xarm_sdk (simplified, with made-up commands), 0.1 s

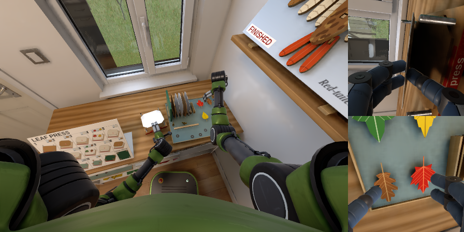R 684 -272 893, 5 24 -97, -22 95 22, 67, tips 0 -42 146, 12 41 147, -12 41 147. L 470 138 868, 91 38 -18, -17 -7 -98, 0, tips 0 8 145, 12 -8 146, -12 -8 146. Base. Head 1 59. Camera 101 -1 1598, 52 1 -85, 1 -100 0
right.set_servo_cartesian([683.7, -272.5, 893.3, 167.0, 6.0, -168.3])
right.set_gripper_position(449)
right.move_thumb(0.0, -42.3, 145.8)
right.move_index(11.5, 41.4, 146.8)
right.move_middle(-11.5, 41.4, 146.8)
left.set_servo_cartesian([470.0, 138.4, 868.0, -100.6, -0.1, -67.2])
left.set_gripper_position(0)
left.move_thumb(0.0, 8.3, 145.1)
left.move_index(11.5, -7.7, 146.3)
left.move_middle(-11.5, -7.8, 146.2)
base.move(0.0, 0.0, 0.0)
head.move(0.5, 58.6)

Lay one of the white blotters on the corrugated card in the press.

right.set_servo_cartesian([698.4, -221.6, 865.9, 177.6, 0.7, -167.6])
right.set_gripper_position(452)
right.move_thumb(0.0, -42.3, 145.9)
right.move_index(11.5, 41.8, 146.8)
right.move_middle(-11.5, 41.8, 146.8)
left.set_servo_cartesian([468.9, 139.2, 865.2, -96.4, -0.3, -67.2])
left.set_gripper_position(33)
left.move_thumb(0.0, 11.7, 145.1)
left.move_index(11.5, -11.7, 146.3)
left.move_middle(-11.5, -11.7, 146.2)
base.move(0.0, 0.1, 0.0)
head.move(0.6, 58.6)
